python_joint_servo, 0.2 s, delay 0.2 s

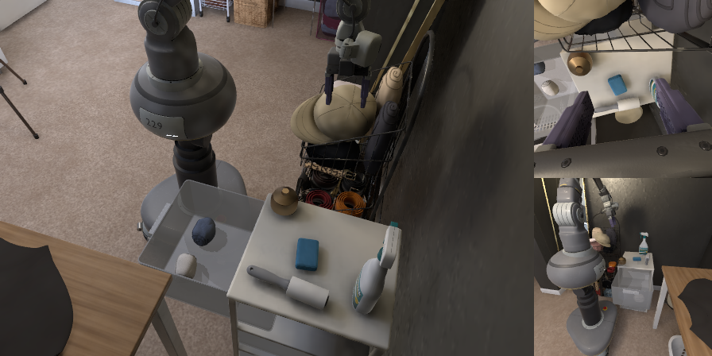R joints -93 27 -8 103 -12 41 95, 106 512 1020, 21 15 -97, 0 99 15, 74. Torso joints 129. Camera 904 529 1620, -62 -16 -76, -29 96 4
arm.servo_j([-1.616, 0.472, -0.137, 1.798, -0.208, 0.718, 1.657])
arm.gripper.move(0.074)
torso.move(0.129)

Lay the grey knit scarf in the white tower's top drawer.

arm.servo_j([-1.858, 0.623, -0.203, 1.560, -0.334, 0.789, 1.935])
arm.gripper.move(0.071)
